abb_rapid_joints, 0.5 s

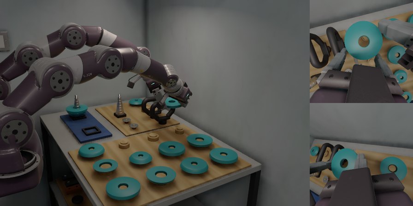R joints -12 51 19 44 37 24 -35, 738 4 154, 63 37 -68, 37 -91 -16, 0. L joints -8 52 3 60 10 42 -23, 676 81 143, 36 -17 -92, -42 -91 0, 87. Torso joints 671. Base. Camera 24 -967 579, 48 81 -33, 86 -51 1
T_ROB_R: MoveAbsJ [-11.6,51.3,19.4,44.4,36.7,23.5,-35.4], vmax, fine, tool0;
T_ROB_R: g_MoveTo 0.0;
T_ROB_L: MoveAbsJ [-7.6,52.3,2.5,60.4,10.1,42.2,-23.5], vmax, fine, tool0;
T_ROB_L: g_MoveTo 87.3;
Set_torso [670.9];
Set_base [0.0,0.0,0.0];

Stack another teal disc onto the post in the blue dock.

T_ROB_R: MoveAbsJ [-20.9,45.3,5.4,67.5,42.6,21.4,-40.2], vmax, fine, tool0;
T_ROB_L: MoveAbsJ [-0.3,26.1,14.2,81.1,13.6,36.1,-27.7], vmax, fine, tool0;
T_ROB_L: g_MoveTo 84.5;
Set_base [-0.1,0.0,0.0];
